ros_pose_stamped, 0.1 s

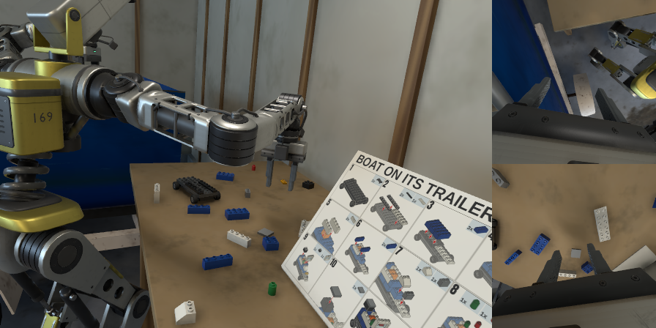R 293 -517 120, 0 1 -100, 15 -99 -1, 50. L 310 222 312, 0 0 -100, -91 -42 0, 86. Base. Camera -548 -809 419, 87 41 -27, 45 -89 9
right_pose: {position: {x: 0.2929, y: -0.5170, z: 0.1205}, orientation: {x: -0.997, y: -0.074, z: 0.001, w: 0.004}}
right_gripper: {position: 0.0496}
left_pose: {position: {x: 0.3097, y: 0.2222, z: 0.3122}, orientation: {x: 0.843, y: -0.538, z: 0.001, w: 0.001}}
left_gripper: {position: 0.0864}
base: {forward: 0.0000, left: 0.0000, turn_left: 0.000}

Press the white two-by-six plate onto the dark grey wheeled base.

right_pose: {position: {x: 0.2956, y: -0.5646, z: 0.0875}, orientation: {x: -0.996, y: -0.092, z: 0.000, w: 0.000}}
left_pose: {position: {x: 0.3098, y: 0.2222, z: 0.3121}, orientation: {x: 0.843, y: -0.538, z: 0.001, w: 0.000}}
base: {forward: -0.0001, left: 0.0000, turn_left: 0.000}
